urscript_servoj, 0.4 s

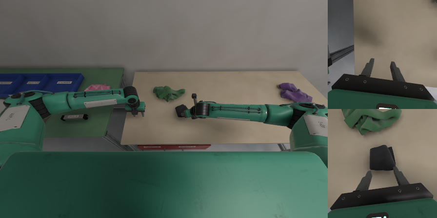R joints 60 48 -98 116 31 -59 66, 517 -164 881, 44 17 -88, 35 -94 -1, 65. L joints 66 43 -94 110 65 -77 70, 489 171 901, 0 -1 -100, -1 -100 1, 49. Torso joints 769. Base. Head 0 57. Camera 125 0 1546, 54 0 -84, 0 -100 0
servoj([1.0394, 0.8357, -1.7048, 2.0265, 0.5329, -1.0227, 1.1435]) # right
rq_move(104) # right
servoj([1.1451, 0.7423, -1.6428, 1.9189, 1.1423, -1.3400, 1.2296]) # left
rq_move(142) # left
set_torso([0.769])
set_base([0.000, 0.000, 0.0000])
set_head([0.0012, 1.0000])

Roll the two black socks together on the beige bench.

servoj([1.1536, 0.7484, -1.7065, 1.8944, 0.9560, -1.1516, 0.9396]) # right
rq_move(137) # right
set_base([0.000, 0.000, 0.0001])
set_head([0.0029, 0.9993])
